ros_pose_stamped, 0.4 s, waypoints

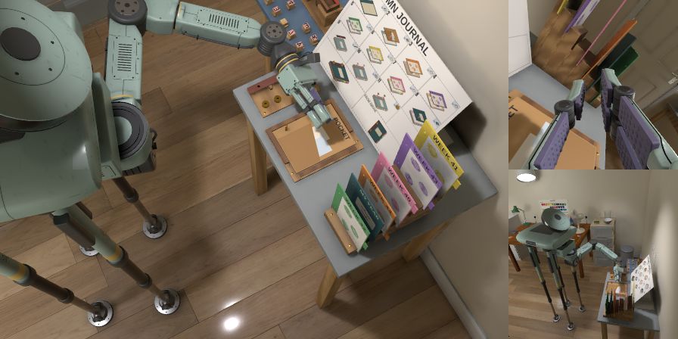R 690 34 918, 31 -94 -11, -72 -31 62, 18. Base. Camera 425 -567 2198, 5 37 -93, 98 -22 -3
pose: {position: {x: 0.6897, y: 0.0345, z: 0.9184}, orientation: {x: 0.713, y: -0.214, z: 0.381, w: 0.548}}
gripper: {position: 0.0180}
base: {forward: 0.0000, left: 0.0000, turn_left: 0.000}

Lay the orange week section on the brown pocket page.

pose: {position: {x: 0.7084, y: -0.0587, z: 0.9476}, orientation: {x: 0.608, y: -0.380, z: 0.520, w: 0.464}}
base: {forward: 0.0001, left: 0.0000, turn_left: 0.000}
